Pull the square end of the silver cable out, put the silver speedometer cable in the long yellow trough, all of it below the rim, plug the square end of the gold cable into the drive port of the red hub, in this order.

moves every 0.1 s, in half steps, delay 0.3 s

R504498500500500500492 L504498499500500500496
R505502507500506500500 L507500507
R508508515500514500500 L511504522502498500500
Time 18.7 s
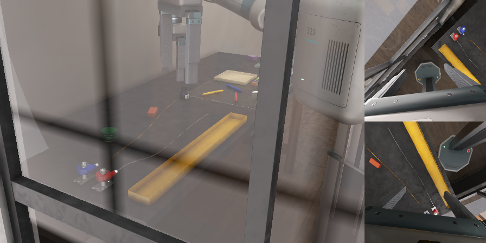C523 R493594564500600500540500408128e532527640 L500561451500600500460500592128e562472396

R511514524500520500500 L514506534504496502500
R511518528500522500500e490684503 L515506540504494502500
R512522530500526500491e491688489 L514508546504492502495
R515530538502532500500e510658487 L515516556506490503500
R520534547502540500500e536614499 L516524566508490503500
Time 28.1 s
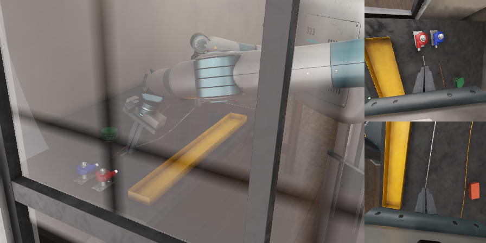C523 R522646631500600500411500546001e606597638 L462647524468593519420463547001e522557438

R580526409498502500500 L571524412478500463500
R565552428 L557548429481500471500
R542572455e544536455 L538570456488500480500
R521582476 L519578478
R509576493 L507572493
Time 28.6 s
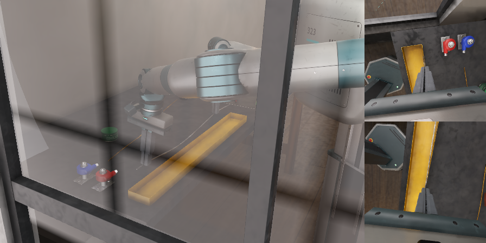C523 R539649611499600500412499547001e621602630 L477649504494600504414493550001e522557430

R504562499 L502560496
R504538499 L502536498
hold
hold
hold
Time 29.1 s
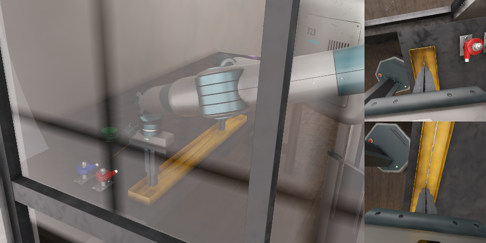C523 R543664607500600500412500547001e626607623 L480664500501600500414501550001e523566433

hold
R500498500500500500515 L502498498500500500514
hold
hold
hold
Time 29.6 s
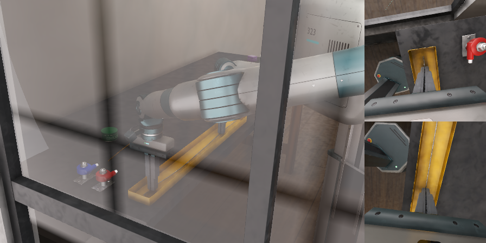C523 R543665606500600500412500548007e626607623 L480665500500600500414500550004e524567433

hold
hold
hold
hold
R504492499 L504492500
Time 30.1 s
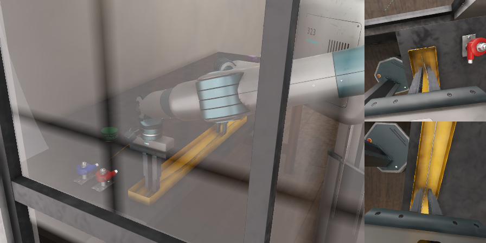C523 R543665607500600500412500548016e626607623 L480665500500600500414500550015e524567433

R504466499 L504464500
R500434498 L504428500
R479414487498500502500 L512392501
R455412474496500503500e425476551 L525372507
R423438458491498505500e396478560 L543368513
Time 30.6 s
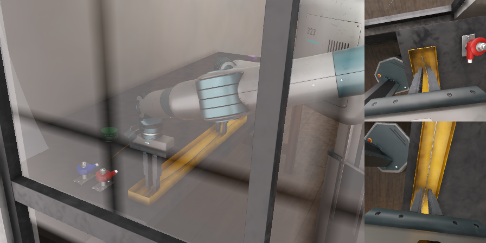C523 R543663606500600500412500548016e625606625 L480662500500600500414500550015e523563432

R400466445487496506500e377492549 L558370519500500500500
R387488438485496506500e370490544 L568376523
R381496435485496508500e368484538 L574380523
R381498435485496508500e370486528 L568394521
R379500435483496508500 L558412517
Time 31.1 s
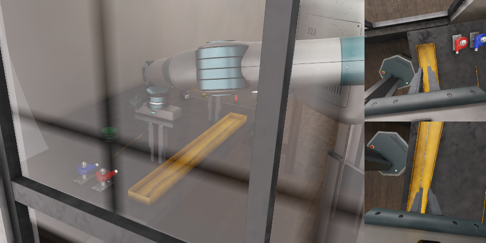C523 R529650600497600495411500547016e605603635 L487637502499600500414499550015e522545427

R379498435483496508500 L537444511
R377498434483496510500 L520472504
R379498433485496510500
R379500433485496510500
R379498433485496510500
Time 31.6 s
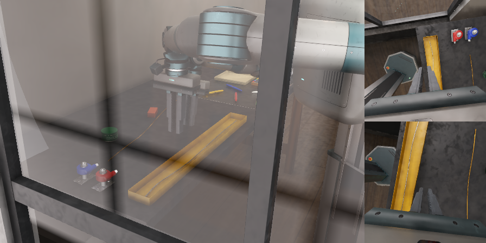C523 R501650585492598482410501544016e578601639 L499618506499600500414499550015e523534426

R379498435483496510500e395512467
R379498435483496510500e400518459
R379498435483496508500e401522451
R377498432483496510500e404524446
R379500435483496510500e407526438
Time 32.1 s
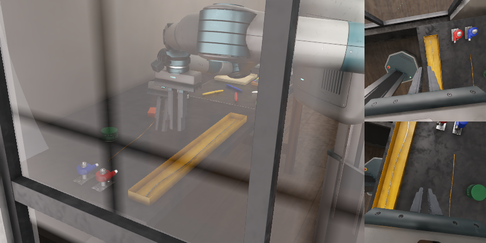C523 R477650573488596473409501541016e554602634 L499618506500600500414500550015e523534426

R381508433483496510500e416534429
R387520436483496510500e425538424
R414542447483496510500e452544432
R442560465485498508500
R472552480
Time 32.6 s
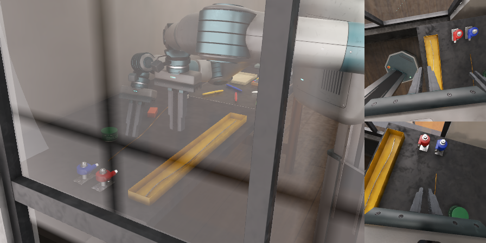C523 R449652558485590460408501538016e535608621 L499618506500600500414500550015e523534426

R491534491495500505500
hold
hold
hold
R502498498
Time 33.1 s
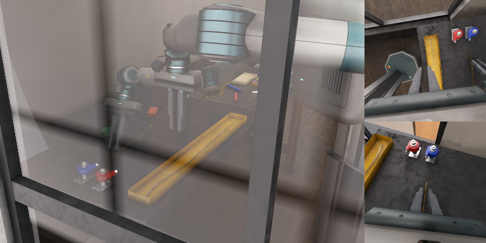C523 R441660554482587454407500537016e533613615 L499618506500600500414500550015e523534426

hold
hold
R500510496500498500500
R499522496500496500500
R497528494
R499524496
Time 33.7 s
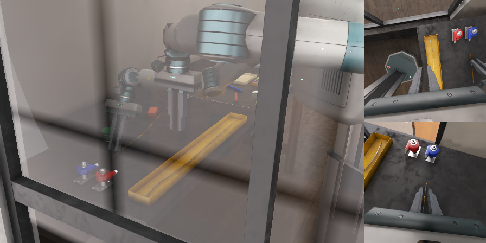C523 R441662554482587453407500536016e533614615 L499618506500600500414500550015e523534426

R500514498
hold
hold
R502498498500500500484
hold
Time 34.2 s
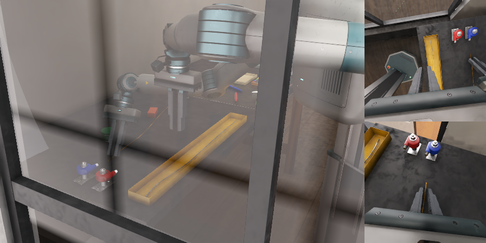C523 R441666553482587453406500535016e533615613 L499618506500600500414500550015e523534426

hold
hold
hold
hold
R507470493
